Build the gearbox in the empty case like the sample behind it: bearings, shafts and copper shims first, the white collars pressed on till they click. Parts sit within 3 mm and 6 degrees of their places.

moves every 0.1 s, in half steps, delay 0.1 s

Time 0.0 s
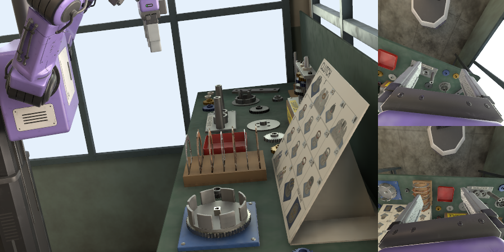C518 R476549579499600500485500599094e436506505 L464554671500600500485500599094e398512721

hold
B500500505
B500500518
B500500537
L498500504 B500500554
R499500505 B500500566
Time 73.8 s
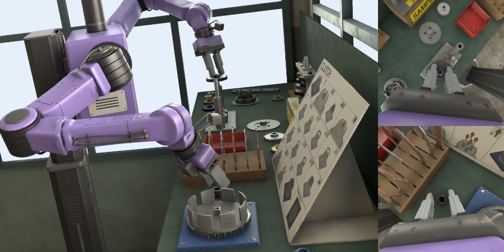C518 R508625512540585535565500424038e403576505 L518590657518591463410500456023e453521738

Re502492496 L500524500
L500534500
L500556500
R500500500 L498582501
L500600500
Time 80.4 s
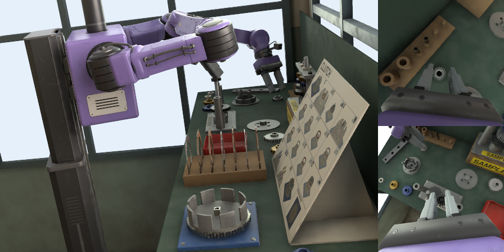C518 R518588647546585527551500414023e518545553 L574621698523585452410500457038e481552726

R500590500
R500598500
R499600498
R499596498
R499574498
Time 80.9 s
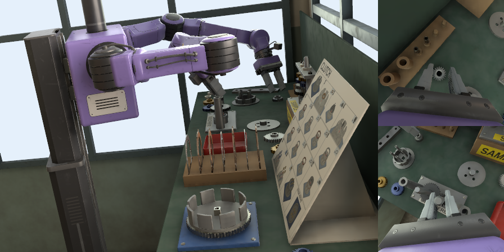C518 R518607647546585527551500414023e519554553 L574621698523585452410500457038e481552726

R499550498
R499530498
R500522500
hold
R500508500
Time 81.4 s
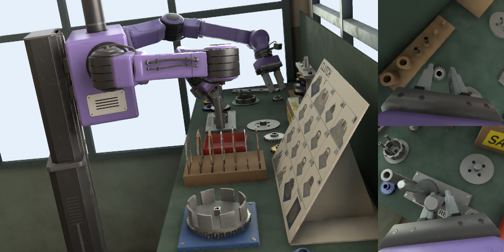C518 R518616647546585527551500414023e519559553 L574621698523585452410500457038e481552726

hold
hold
R500500500500500500511
hold
R500498500
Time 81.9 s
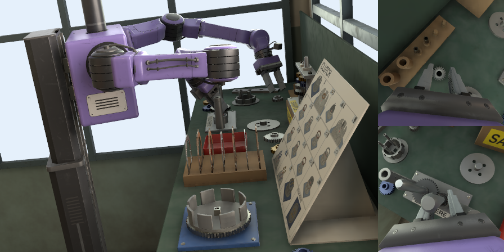C518 R518617647546585527551500414034e519560553 L574621698523585452410500457038e481552726

R500490500
R500458500
R500422500
R498386501
R497364499
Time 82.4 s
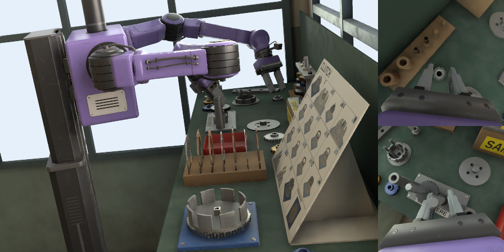C518 R518610647546585527551500414034e519557553 L574621698523585452410500457038e481552726

R496354498498502501500e495430496
R500356488499504503500
R526392461499514505500
R555436428497524506500
R581490401497528506500
